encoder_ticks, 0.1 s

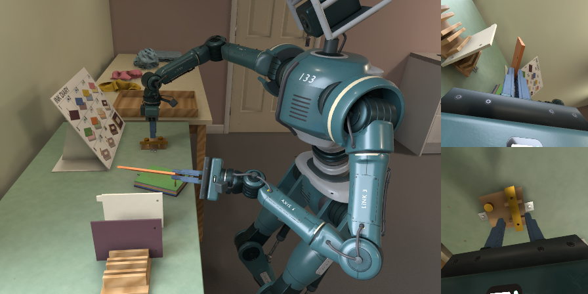R joints 102 59 -122 84 -81 68 -150, 492 -402 63, 1 0 -100, 15 99 0, 40. L joints 10 33 -49 124 -43 -37 -56, 465 56 140, 92 -40 0, -23 -52 82, 4. Torso joints 397. Base. Camera 572 801 604, -26 -86 -45, -96 26 5
3207,2723,655,3006,1122,2824,341,40,2166,2427,1487,3459,1560,1627,1415,4,397,0,0,2048

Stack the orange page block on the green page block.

3208,2723,655,3006,1122,2824,341,40,2140,2353,1477,3418,1520,1664,1487,0,397,0,0,2048
